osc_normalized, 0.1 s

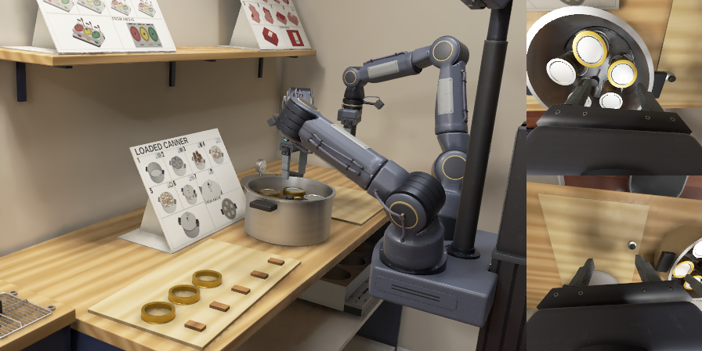R 430 -340 233, 0 0 -100, -17 99 0, 76. L 500 -76 174, 0 -1 -100, -11 -99 1, 82. Base. Camera -241 1505 613, 46 -85 -25, -87 -49 7

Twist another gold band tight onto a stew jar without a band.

[0.001, 0.003, 0.000, 0.000, 0.000, 0.000, -0.37, -0.008, 0.124, 0.008, -0.002, -0.005, 0.228, -0.49, 0.000, 0.000, 0.000]
